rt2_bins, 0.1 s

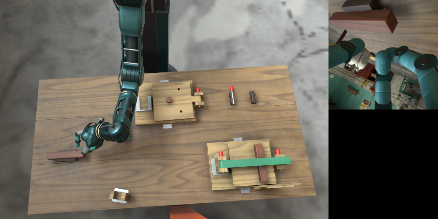R 571 -197 98, 47 -52 -72, 68 73 -8, 20, tips 0 -35 153, 8 5 152, 8 -5 139. Base. Camera 715 165 1221, -30 -3 -95, -8 100 -1

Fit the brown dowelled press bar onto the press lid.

0 128 110 128 118 152 135 246 128 128 128 128 128 128 128 128 128 128 128 128
